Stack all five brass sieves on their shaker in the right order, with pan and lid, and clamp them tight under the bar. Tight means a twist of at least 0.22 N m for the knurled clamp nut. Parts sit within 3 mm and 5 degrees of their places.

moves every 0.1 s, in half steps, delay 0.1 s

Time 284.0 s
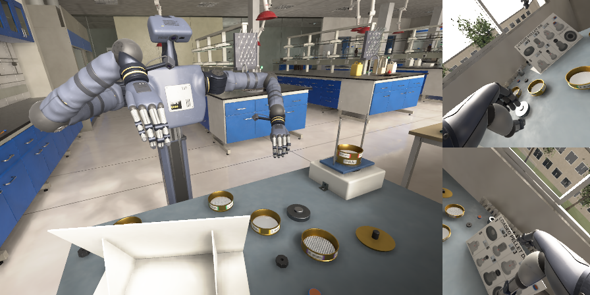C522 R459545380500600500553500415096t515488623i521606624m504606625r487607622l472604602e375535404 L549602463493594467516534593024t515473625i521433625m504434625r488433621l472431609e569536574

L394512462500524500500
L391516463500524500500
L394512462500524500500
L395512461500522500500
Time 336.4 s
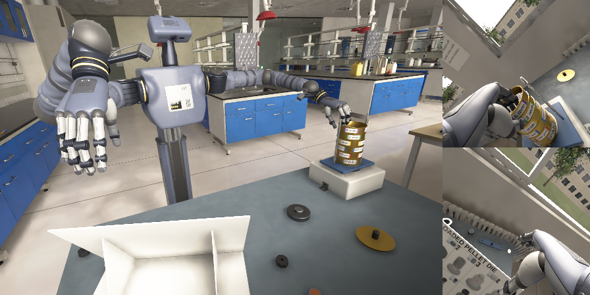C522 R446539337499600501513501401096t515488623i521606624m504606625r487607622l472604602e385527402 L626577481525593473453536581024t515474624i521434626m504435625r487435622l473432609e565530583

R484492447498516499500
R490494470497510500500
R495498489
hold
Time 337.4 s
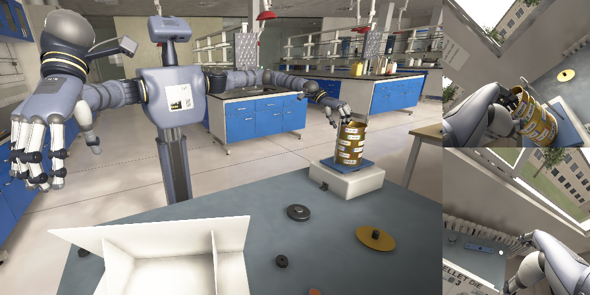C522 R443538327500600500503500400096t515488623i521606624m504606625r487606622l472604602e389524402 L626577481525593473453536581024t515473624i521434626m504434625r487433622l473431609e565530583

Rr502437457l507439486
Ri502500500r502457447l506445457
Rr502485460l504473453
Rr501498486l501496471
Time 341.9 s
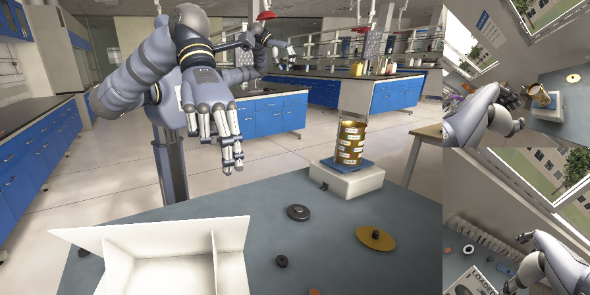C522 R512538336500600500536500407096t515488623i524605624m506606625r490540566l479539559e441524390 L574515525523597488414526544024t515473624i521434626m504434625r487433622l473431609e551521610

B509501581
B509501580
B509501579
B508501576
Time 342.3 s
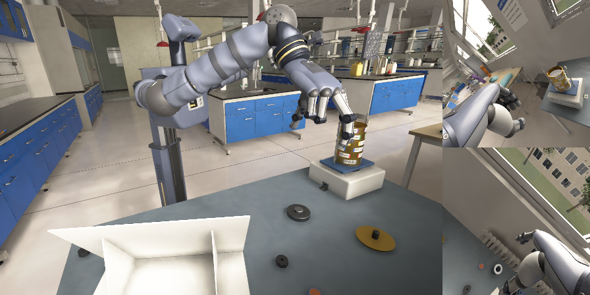C522 R558538358500600500557500418096t515488623i524605624m506606625r490540566l479539559e477524392 L573515556525597494406526522024t515473624i521434626m504434625r487433622l473431609e530522632

B508501571
B507501565
R498498499 B506500558
R497500496 B505500550
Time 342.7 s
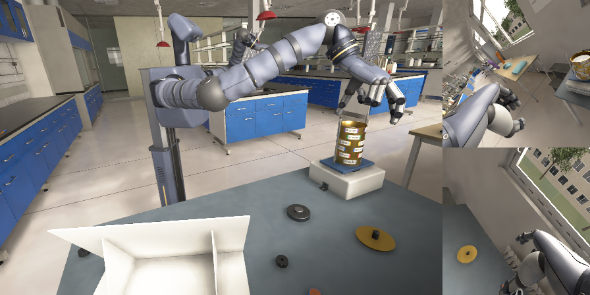C522 R593538385500600500573500431096t515488623i524605624m506606625r490540566l479539559e505524401 L567515582526597499403526502024t515473624i521434626m504434625r487433622l473431609e510522647

B505500542
B504500533
R498500498 L500498498 B502500522
R498500496 B501500511
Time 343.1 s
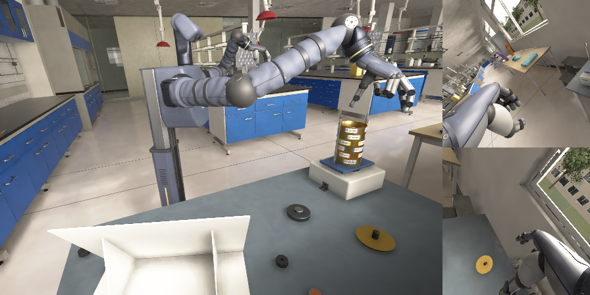C522 R610538402500600500580500440096t515488623i524605624m506606625r490540566l479539559e518524407 L561515595526597502404526491024t515473624i521434626m504434625r487433622l473431609e498521652

R496500494 L500498496
hold
hold
hold
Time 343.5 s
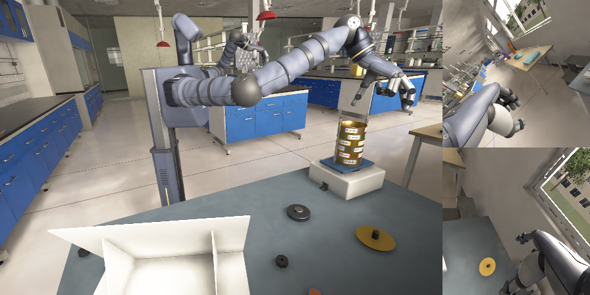C522 R611538403500600500581500441096t515488623i524605624m506606625r490540566l479539559e519524407 L560514596526597502404526490024t515473624i521434626m504434625r487433622l473431609e498521652

hold
L498500500
hold
hold
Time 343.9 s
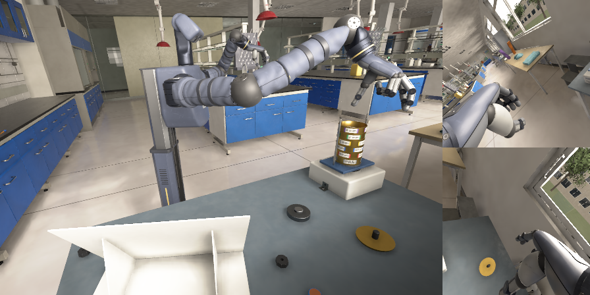C522 R611538403500600500581500441096t515488623i524605624m506606625r490540566l479539559e519524407 L560515596526597502404526490024t515473624i521434626m504434625r487433622l473431609e498521652

hold
hold
R500504500 L500504500
R500516500e500516500 L500516500e500516500
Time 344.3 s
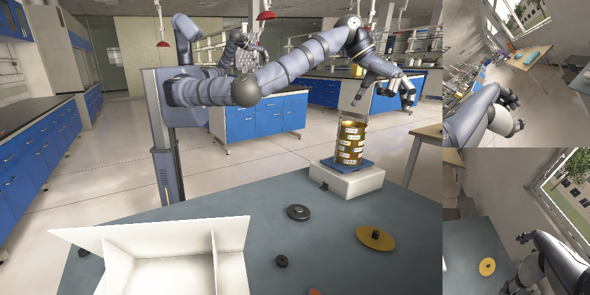C522 R611538403500600500581500441096t515488623i524605624m506606625r490540566l479539559e519524407 L560515596526597502404526490024t515473624i521434626m504434625r487433622l473431609e498521652

R500532500e500534500 L500532500e500534500
R500548500e500546498 L500546500e496546502
R500552500e498548496 L500552500e494546502
R500546500e498542498 L500548500e494542502
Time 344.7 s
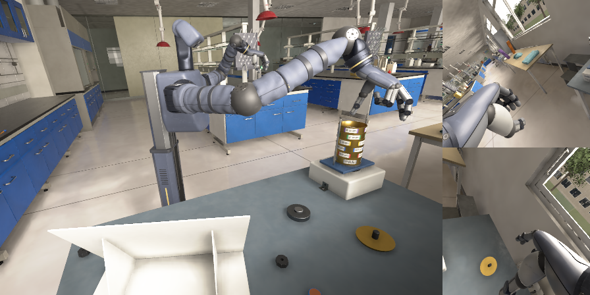C522 R611547403500600500581500441096t515488623i524605624m506606625r490540566l479539559e518533406 L560524596526597503404526490024t515473624i521434626m504434625r487433622l473431609e497530653

R498542500e500542500 L500542500e498542500
R498542500e500544500 L498540500e502544500
R500542500e500542500 L500540500e502542500
R502536500e500536500 L500538500e500538500
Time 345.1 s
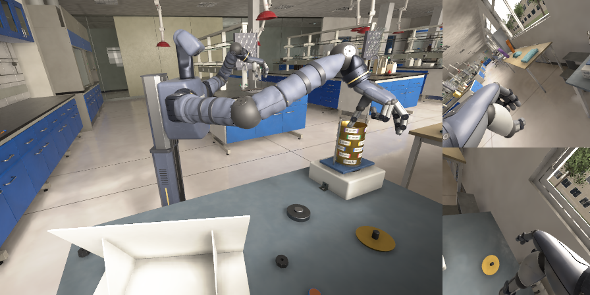C522 R611556403500600500581500441096t515488623i524605624m506606625r490540566l479539559e518542406 L560533596526597502404526490024t515473624i521434626m504434625r487433622l473431609e497539653

R500534500e500534500 L500534500e500534500
R498528500e500532502 L500528500e502532498
R498518500e502526504 L500518500e508528496
R500506500
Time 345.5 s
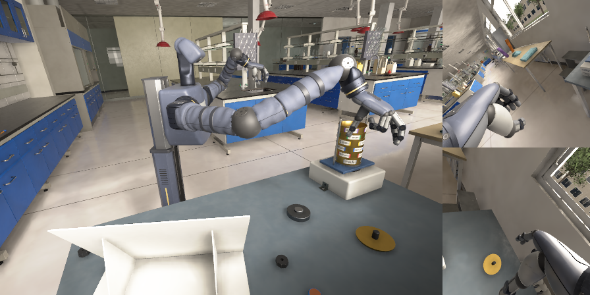C522 R610563403500600500581500441096t515488623i524605624m506606625r490540566l479539559e518549407 L560539596526597502404526490024t515473624i521434626m504434625r487433622l473431609e498546653

hold
hold
hold
hold
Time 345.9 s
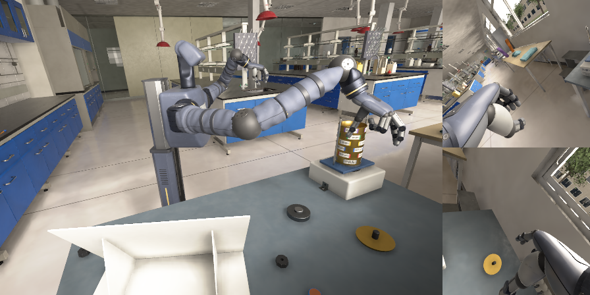C522 R610562403500600500581500441096t515488623i524605624m506606625r490540566l479539559e519549407 L560539596526597502404526490024t515473624i521434626m504434625r487433622l473431609e498546652

R504530492500498500500t500508501i500489501m500492500
R507558482498496498500t500512501i500485501m500488500
R511580474498494496500t500512501i500487500m500488500
R513590474498492496500t500512500i500489500m500488500
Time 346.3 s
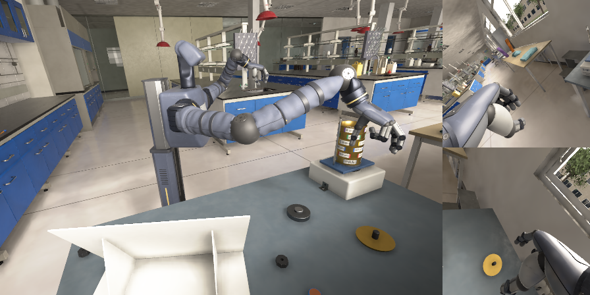C522 R612573400501600499582498443080t515499624i524591625m506596625r490540566l479539559e517554404 L560539596526597502404526490024t515473624i521434626m504434625r487433622l473431609e498546652

R511596474498494496500t500513500i500488500m500488500
R511594474498494494500t500513500i500487500m500488500
R513592472498494494500t500512500i500488500m500488500
R513594472498494494500t500511500i500495500m500488500
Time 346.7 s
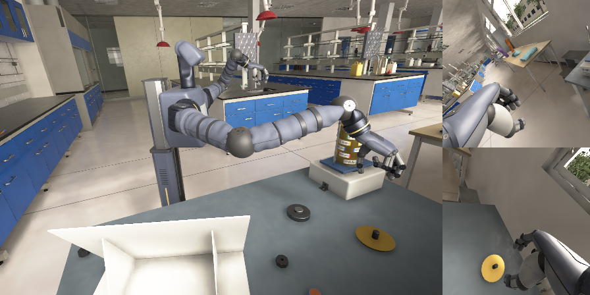C522 R615593394504600497585495448051t515513624i524577625m506581625r490540566l479539559e513563402 L560539596526597502404526490024t515473624i521434626m504434625r487433622l473431609e498546652

R513594472496494494500i500496500m500495500
R511594470496494496500t500502500i500498500m500495500
R509592474498494496500t500498500i500499500m500499500
R509590478500496496500t501508498i499495499m500494498r500501499l500500499
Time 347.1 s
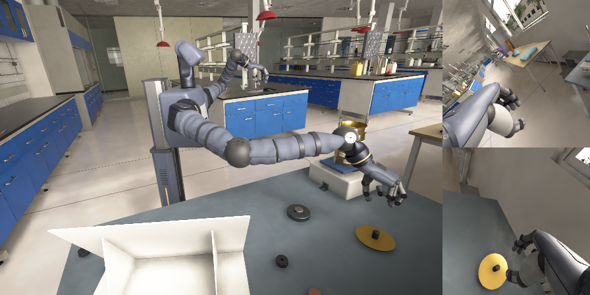C522 R618613388507600495587491452039t515519624i524573625m506573625r490540566l479539559e512571402 L560539596526597502404526490024t515473624i521434626m504434625r487433622l473431609e498546652

R506576486t500502500i500499500m501499500r500501500l500501500
R502556492498498498500t500509499i500495499m500496499r500500499l500500499
R500530496t499498501i500502501m500502501r500500501l500500501
R500510500i500502500
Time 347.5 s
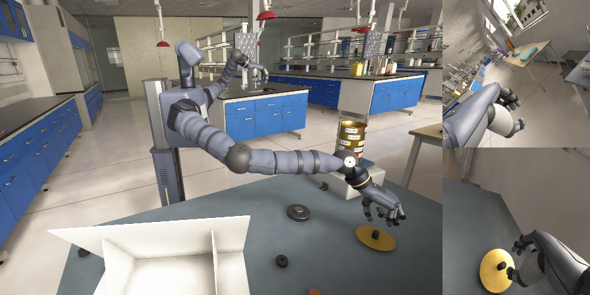C522 R618626386509599495588490453029t515525624i524569625m506570625r490540566l479539559e512576404 L560539596526597502404526490024t515473624i521434626m504434625r487433622l473431609e498546652

hold
Rt500498500
Rr500500499
hold
R500504500
R500522502
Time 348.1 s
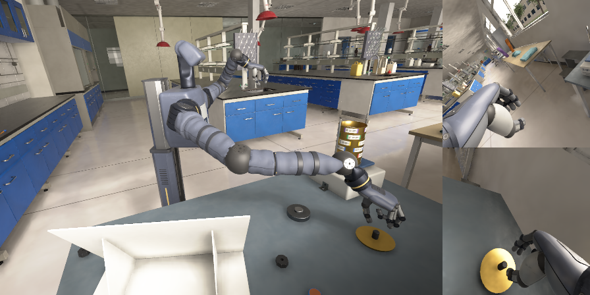C522 R619626386509599495588490453036t515521624i524572625m506572625r490540566l479539560e512576404 L560539596526597502404526490024t515473624i521434626m504434625r487433622l473431609e498546652

R500542504502500500500
R500550502
R500548500
R500538500
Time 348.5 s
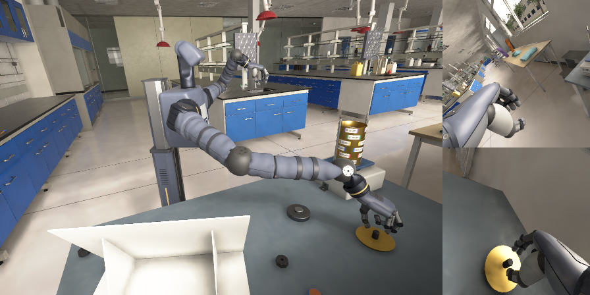C522 R619635386509600496588490453036t515521624i524572625m506572625r490540566l479539560e513580406 L560539596526597502404526490024t515473624i521434626m504434625r487433622l473431609e498546652

R500528500
R500514500
hold
hold
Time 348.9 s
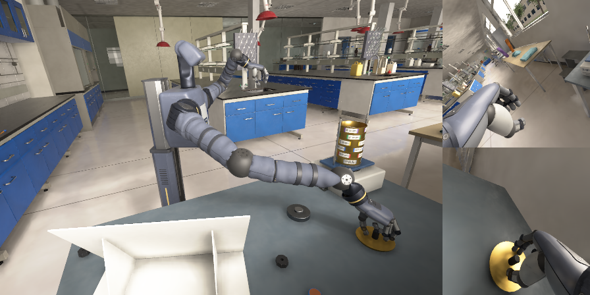C522 R619639386509599496588490453036t515522624i524572625m506572625r490540566l479539560e514581407 L560539596526597502404526490024t515473624i521434626m504434625r487433622l473431609e498546652

hold
Rt501504500i500496500m500495500
L500500500
Ri500496500m500495500
Rt500504500i500496500m500495500
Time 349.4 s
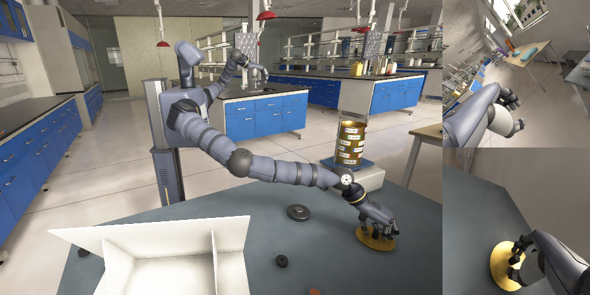C522 R619639387509600496588490453028t515525624i524569625m506568625r490540566l479539560e514581407 L560539596526597502404526490024t515473624i521434626m504434625r487433622l473431609e498546652

Ri500496500m500495500
Rt500503500i500496500m500495500
Rt500504500i500496500m500495500
Rt500504500i500496500m500495500
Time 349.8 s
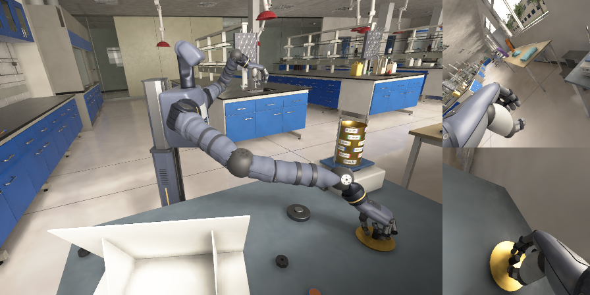C522 R619639387509600496588490453020t515528624i524564625m506562625r490540566l479539560e514581407 L560539596526597502404526490024t515473624i521434626m504434625r487433622l473431609e498546652

Rt500504500i500496500m500495500
Rt500504500i500496500m500499500
Rt500504500i500496500
Rt500504500i500496500m500501499
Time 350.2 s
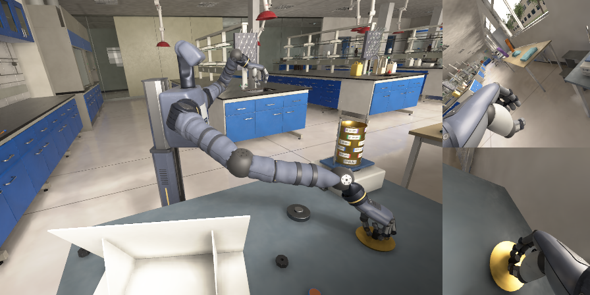C522 R619639386509600496588490453013t515532624i524560625m506560626r490540566l479539560e514581407 L560539596526597502404526490024t515473624i521434626m504434625r487433622l473431609e498546652

Rt500501500i500499500m500498499
Rt500505498i499498499m500495498r500500499l500500499
Rt501510497i499496498m500493498r500500497l501500497
Rt501513496i499494498m500492497
R500488500r500500497
R500464500r500500497l501500497
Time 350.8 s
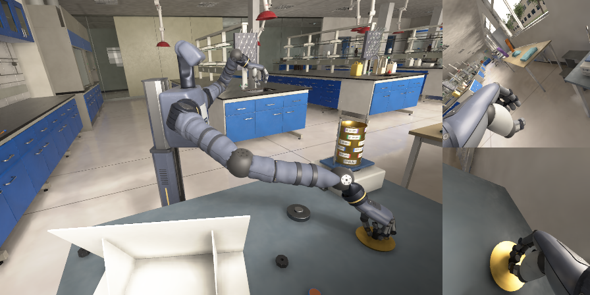C522 R619639387509600496588490453010t515533624i524558625m506559625r490540563l479539557e513581407 L560539596526597502404526490024t515473624i521434626m504434625r487433622l473431609e498546652

R502444500
R500440500r500500497
R500456500r500500497l500500498
R500478500
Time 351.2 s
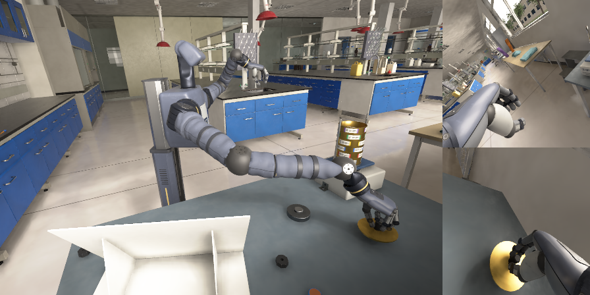C522 R619628386509599495588490453010t515533624i524558625m506559625r491540560l479539554e512577404 L560539596526597502404526490024t515473624i521434626m504434625r487433622l473431609e498546652

hold
R500500500r499501498l500501498
hold
R502484508e500502504
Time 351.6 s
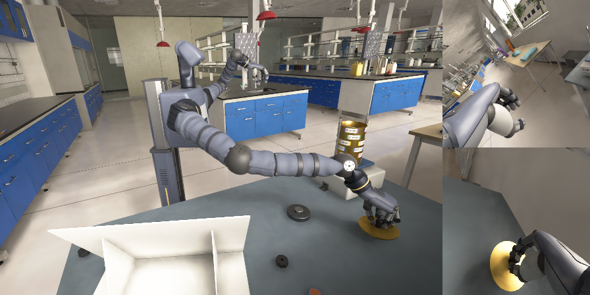C522 R619628386509599496588490453010t515533624i524558625m506559625r490540557l479540552e512576404 L560539596526597502404526490024t515473624i521434626m504434625r487433622l473431609e498546652

R507456520
R511434536500498500500r500502499l500501499
R516420552500494500500
R520420565500494500500
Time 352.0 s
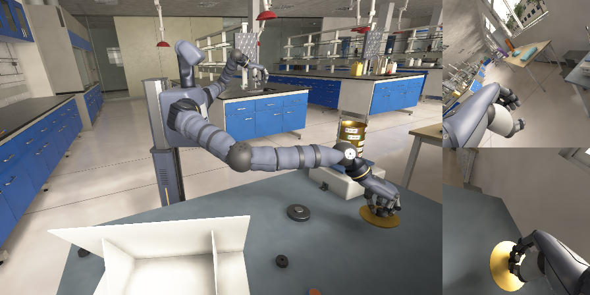C522 R621616393509599496589490455010t515533624i524558625m506559625r490542556l478541551e514573405 L560539596526597503404526490024t515473624i521434626m504434625r487433622l473431609e498546653

R522422569500494500500
R524424571500494500500
R524424571500492500500
R524424571500492500500
